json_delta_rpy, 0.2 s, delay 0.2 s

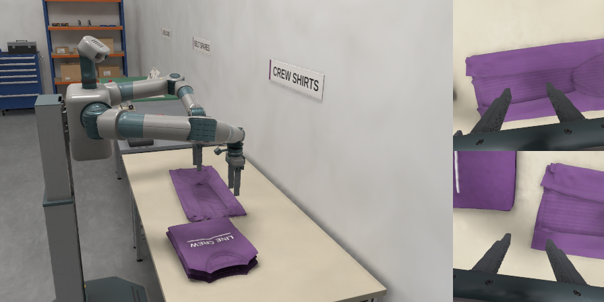R 635 -254 954, -1 0 -100, 3 100 0, 73. L 531 -4 989, 0 0 -100, 3 100 0, 73. Base. Camera 34 -1903 1750, 31 89 -33, 95 -32 1

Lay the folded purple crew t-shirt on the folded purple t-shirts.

{"right": {"position": {"x": 11.6, "y": 6.2, "z": -7.9}, "rotation": {"roll": -0.2, "pitch": 0.0, "yaw": -0.3}, "grip": 0.45}, "left": {"position": {"x": -11.8, "y": -29.6, "z": -10.9}, "grip": 0.45}}
